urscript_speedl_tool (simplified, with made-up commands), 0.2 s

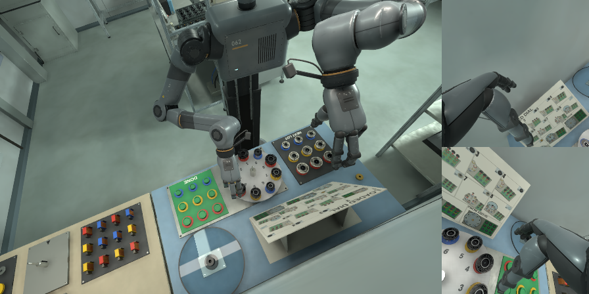R -54 768 337, -6 100 3, 13 4 -99, 96, tips 17 -13 122, 29 106 123, 6 107 125, -13 41 67. L 192 442 278, 0 100 0, -24 0 97, 96, tips 17 13 122, 29 -106 123, 6 -107 125, -13 -40 67. Base. Camera 932, -11 83 54, 99 14 0

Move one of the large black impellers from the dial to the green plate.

right: speedl(in_tool([0.042, -0.044, 0.012, -0.08, 0.19, 0.37]), a=5)
right: rq_move(0)
right: set_thumb([0.000, 0.000, 0.000])
right: set_index([0.000, 0.000, 0.000])
right: set_middle([0.000, 0.000, 0.000])
right: set_ring([0.000, 0.000, 0.000])
left: speedl(in_tool([0.000, 0.000, 0.000, 0.00, 0.00, 0.00]), a=5)
left: rq_move(0)
left: set_thumb([0.000, 0.000, 0.000])
left: set_index([0.000, 0.000, 0.000])
left: set_middle([0.000, 0.000, 0.000])
left: set_ring([0.000, 0.000, 0.000])
set_base([0.000, 0.000, 0.00])
